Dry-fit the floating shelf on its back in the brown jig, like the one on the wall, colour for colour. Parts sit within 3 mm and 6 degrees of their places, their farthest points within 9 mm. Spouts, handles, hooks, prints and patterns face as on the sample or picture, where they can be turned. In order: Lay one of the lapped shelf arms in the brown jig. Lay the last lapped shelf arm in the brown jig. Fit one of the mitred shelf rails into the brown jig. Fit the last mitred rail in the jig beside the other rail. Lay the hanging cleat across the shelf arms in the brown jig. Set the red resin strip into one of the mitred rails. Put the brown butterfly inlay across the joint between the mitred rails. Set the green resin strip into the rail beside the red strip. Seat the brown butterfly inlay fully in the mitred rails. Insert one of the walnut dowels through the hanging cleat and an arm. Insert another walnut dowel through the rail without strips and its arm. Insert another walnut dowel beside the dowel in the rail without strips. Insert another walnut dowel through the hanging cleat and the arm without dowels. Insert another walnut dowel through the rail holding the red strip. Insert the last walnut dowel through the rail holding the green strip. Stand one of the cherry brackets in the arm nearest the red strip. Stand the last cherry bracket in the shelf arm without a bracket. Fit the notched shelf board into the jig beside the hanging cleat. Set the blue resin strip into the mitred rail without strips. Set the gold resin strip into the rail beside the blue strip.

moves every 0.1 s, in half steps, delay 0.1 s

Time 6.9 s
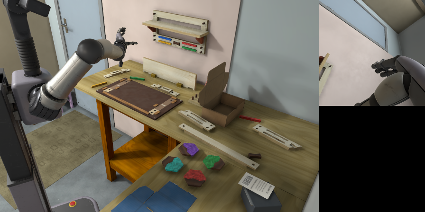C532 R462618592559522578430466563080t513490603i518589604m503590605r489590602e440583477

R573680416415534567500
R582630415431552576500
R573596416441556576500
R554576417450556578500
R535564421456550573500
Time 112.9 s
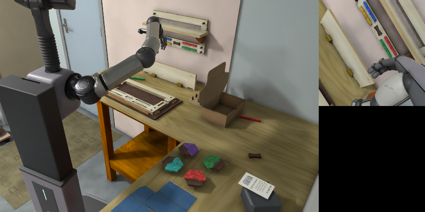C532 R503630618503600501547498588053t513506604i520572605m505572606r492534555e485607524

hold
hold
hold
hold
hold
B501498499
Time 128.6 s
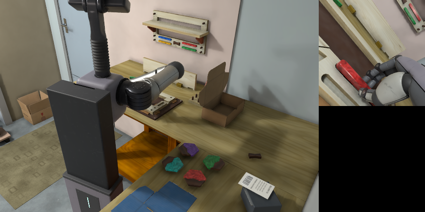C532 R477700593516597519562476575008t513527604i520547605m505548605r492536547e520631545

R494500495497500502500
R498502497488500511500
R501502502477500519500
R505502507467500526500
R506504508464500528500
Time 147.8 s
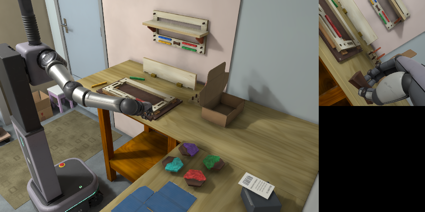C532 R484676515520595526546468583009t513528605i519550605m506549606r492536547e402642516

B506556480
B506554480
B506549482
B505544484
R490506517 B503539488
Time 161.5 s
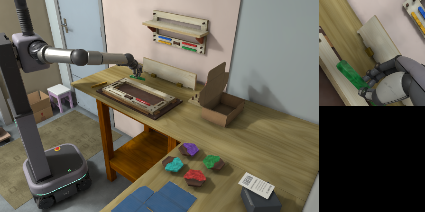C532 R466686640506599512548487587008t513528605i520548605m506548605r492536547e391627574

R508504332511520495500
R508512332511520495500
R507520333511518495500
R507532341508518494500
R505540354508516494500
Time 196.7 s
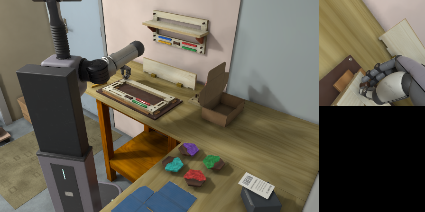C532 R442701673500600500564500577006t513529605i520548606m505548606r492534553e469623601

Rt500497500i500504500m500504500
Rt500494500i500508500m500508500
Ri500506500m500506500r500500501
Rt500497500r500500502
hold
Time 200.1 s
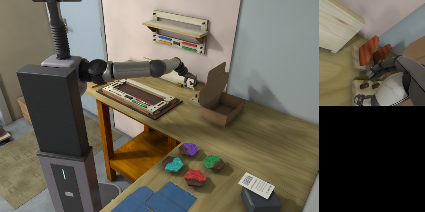C532 R556692619505600501599495513036t512515605i520564605m505564605r492534555e497629550

R544514479e499508516
hold
hold
hold
R499498498
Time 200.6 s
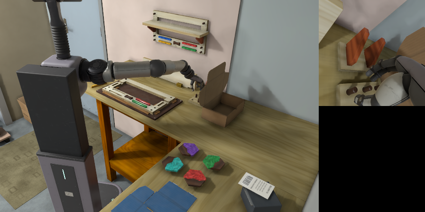C532 R562694617506600501599494509036t512515605i520564605m505564605r492534555e497630552

hold
Rt500505500i500495500m500495500
R497504500t500506500
R497510500499500498500t500506500i500495500m500495500
R497518500t500505500i500494500m500495500
R497522500t500505500i500494500m500495500
R497528500t500504500i500494500m500495500
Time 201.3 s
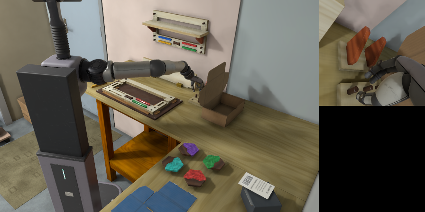C532 R562696616506600500599494509024t513521605i520558606m505558605r492534555e497630552

R499534498t500504500i500494500m500495500
R499532498t500505500i500494500m500495500
R497526500t500505500i500494500m500495500
Rt500505500i500494500m500494500
R497506500t500505500i500494500m500494500
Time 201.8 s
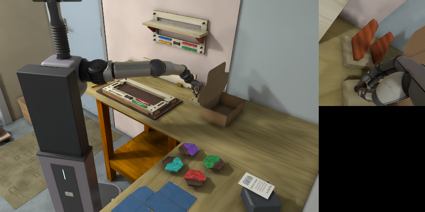C532 R562702616507600500599493509008t513528605i520548606m505550606r492534555e497631555

Rt500500499i500499500m500494500
Rt500504499i499497499m500498499
Rt501509497i499495498m500497498r500500499
Rt501514496i498493497m500497497r500500497
Rm500495497
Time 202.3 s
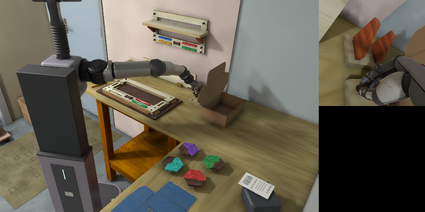C532 R562703616507600500599493509004t513529605i520546606m505546606r492534554e497631555

hold
Rr500500498
Rr500500498
R499496498
R499480498r500500498
R497460500
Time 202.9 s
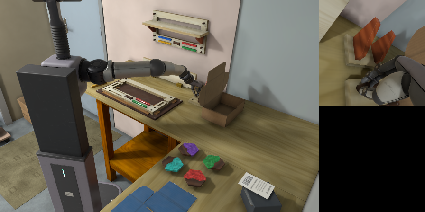C532 R562702616506600500599494509003t512530605i520546606m506546605r492534550e497631555

R487436502500498500500
R469426505500496500500t502512496r500501498
R429438511500490500500
R392458518500484500500
R363478524500478500500
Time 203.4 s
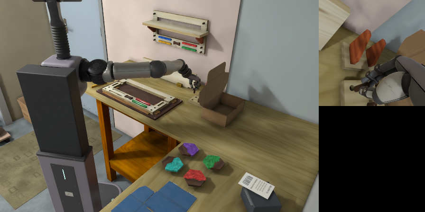C532 R556692617506600500599494512003t513530605i520546606m506547605r492535548e497630549

R346488526500476500500r499501499
R340494527500476500500
R336496528500474500500
R336498528500474500500
R335500526500474500500
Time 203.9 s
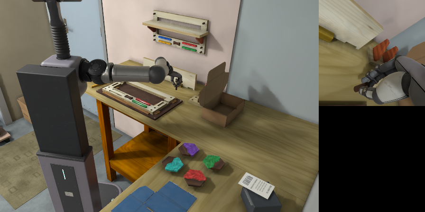C532 R523690624507600502595493530003t513530605i520546606m506547605r491536547e497633541

R335500526500474500500
R335500526498474501500
R336500525498474501500
R336500525498474501500e495464572
R338500527500476503500
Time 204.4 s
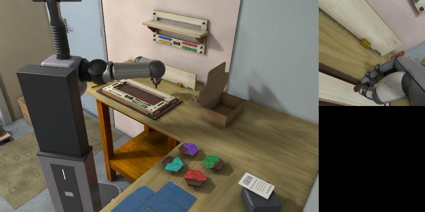C532 R494690629507600502589493545003t513530605i520546606m506547605r491536547e497629547

R338500527500476503500
R335500526501474502500
R335500526500474500500
R336500525500474500500e445466623
R336500525498474501500e432476625
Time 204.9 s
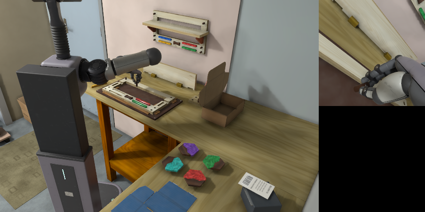C532 R458690635506600504579493561003t513530605i520546606m506547605r491536547e490619573

R336500525498474501500e422484622
R336500525500474503500e409488616
R343502523501476502500e406494606
R356506521501478502500e406502592
R387516517500482500500e422510570
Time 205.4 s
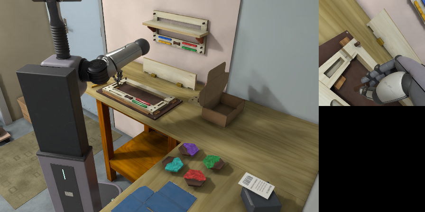C532 R427691641505600504568493573003t513530605i520546606m506547605r491536547e473617596

R420524512
R455522505500492500500
hold
R492504499501498502500
hold
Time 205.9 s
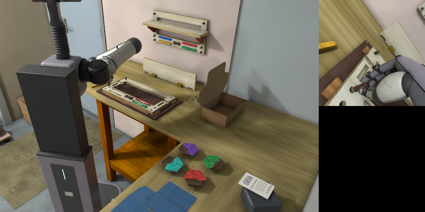C532 R417694642505600504563493577003t513530605i520546606m506547605r491536547e466619602

hold
hold
R498502501498500501500
R500506503498502501500
R500510503
R498512501
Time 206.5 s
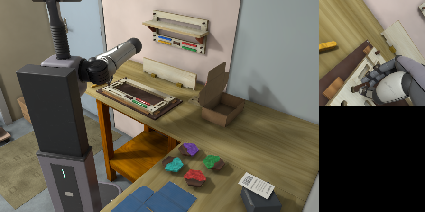C532 R417695643504600504564494577003t513530605i520546606m506547605r491536547e466620603

R497512500
R499512498
R499512498
R499512498
hold
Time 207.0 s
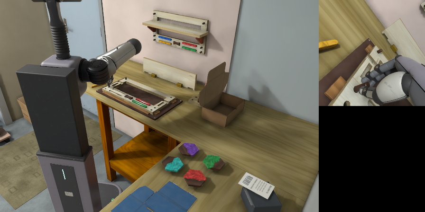C532 R417697643504600504564494577003t513530605i520546606m506546605r491536547e465620603

hold
hold
R499514498t501514495m499494497r500501500
R498520497t502519492i498491496m499491495
R498526497t502520492i498490496
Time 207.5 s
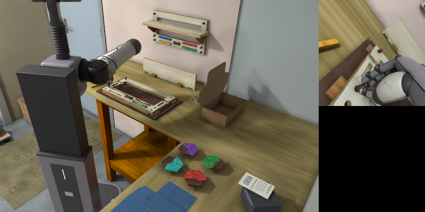C532 R417698643504600504564494577003t513530604i520546606m505547605r491536547e465621603

R498530497
R498530497
R498530497
R499524498
hold
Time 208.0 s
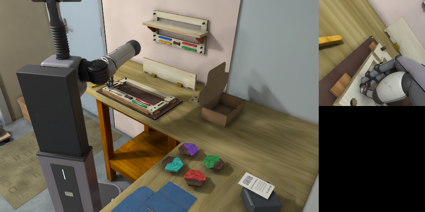C532 R417701642504600505564494576001t512532604i521545606m505547605r491536547e464623604

R498510501
R498504501
hold
hold
hold
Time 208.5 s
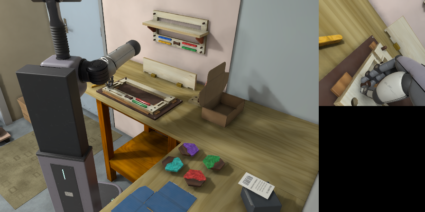C532 R417701642504600504564494577001t512532604i521546606m505547605r491536547e464623604

R500502500t502514495i497492497m500493497
R501496502t501505499i499497499m500497499
R500482503497500500500t500499500i500501500m500501500
R500468503497500502500t500498500i500502500m500502500e515490490
R498464501493500505500t500497500i500503500m500503500e520486486
R499470498493500507500t500496499i500504499m500504499
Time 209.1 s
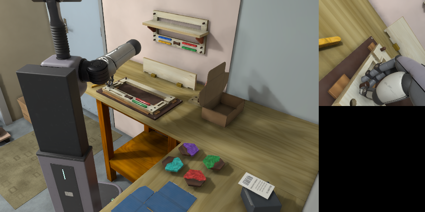C532 R417699643503600503564496577006t512529604i521548606m505549606r491536547e465622604

R498482497t500492500i500511500m500509500r500499504
Ri499509500r501497505
Rr501498505
Rr500499505
Rr500500504
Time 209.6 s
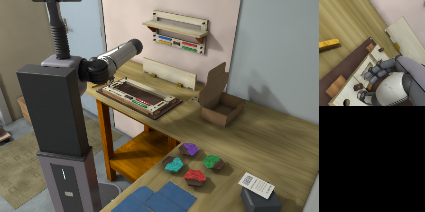C532 R417696643500600500564500577023t512522604i520558606m505558605r492534552e467620602

Rt501499501
R502498499t501496501i500503500m500503500
R509486496500502500500t500493500i500506500m500506500
R526476491500504500500
R562474480500510500500
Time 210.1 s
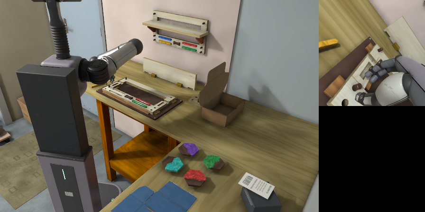C532 R418695642500600500565500576032t512517605i520562606m505562605r492534555e467620602

R601480470500516500500
R633488462502520499500e592498405
R651494457502522499500e599510383
R657498455500524497500e597520370
R658500454500526497500
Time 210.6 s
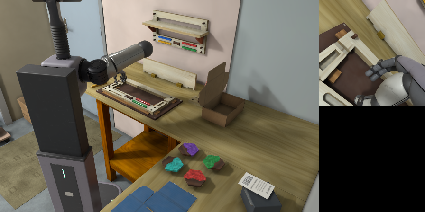C532 R444692635500600501574499567037t512514604i520564606m505564605r492534555e485619582

R658500454500526497500
R658500454500526497500
R658498454500524497500
R658500454500524497500
R658500454500526497500
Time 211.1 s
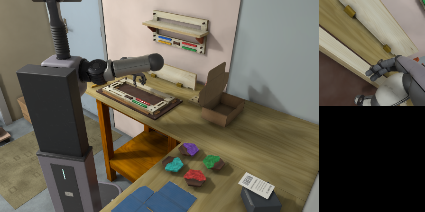C532 R476692626502600501584498554037t512514604i520564606m505564605r492534555e497627553

R658500454500526497500
R658500454500526497500
R660500453500526497500
R661500454500526497500
R661498454500526497500e489526454
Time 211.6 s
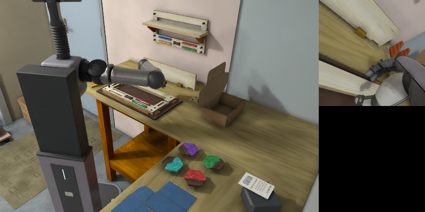C532 R508692617503600501593497538037t512514604i520564606m505564605r492534555e496639533

R661498454500524497500
R661498454500524497500
R661498454500526497500
R660498455500526497500
R654498457501524494500
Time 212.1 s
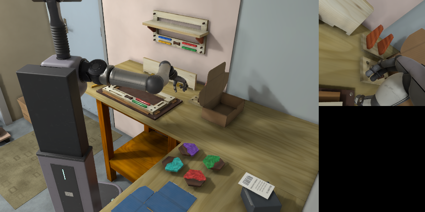C532 R541692608504600501598496521037t512514604i520564606m505564605r492534555e495641530

R641502461501522494500
R613510469500518497500
R581516479500512497500
R546514489500508497500
hold
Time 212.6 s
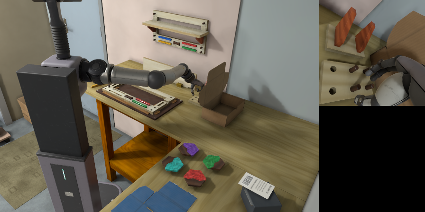C532 R562694602505600500599495511037t512514604i520564606m505564605r492534555e496637535

hold
hold
hold
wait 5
R496502501t500506500i500494500m500495500
R497508500
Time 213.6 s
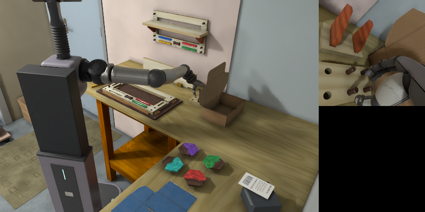C532 R563695602506600500599494509037t512515604i520564606m505564605r492534555e497636537

R497514500i500493500m500495500
R497518500t500504500i500493500m500494500
R497526500t500504500i500493500m500494500
R497532500t500504500i500493500m500494500
R497530500t500504500i500493499m500494499
